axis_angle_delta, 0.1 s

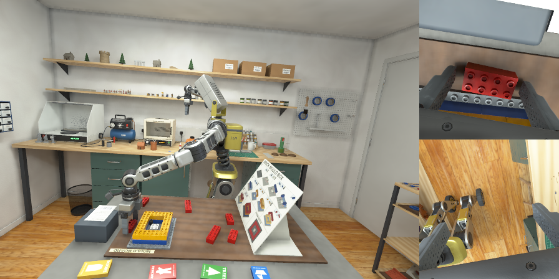R 297 -358 1283, 0 0 -100, 0 -100 0, 110. L 413 581 849, 0 0 -100, -5 -100 0, 85. Base. Camera 118 1319 1379, -2 -98 -18, -100 1 7

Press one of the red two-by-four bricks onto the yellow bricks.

right position: 0.0 0.0 0.0
left position: -0.1 0.0 -0.1; rotation: 0.91 -0.40 -0.13 0.1
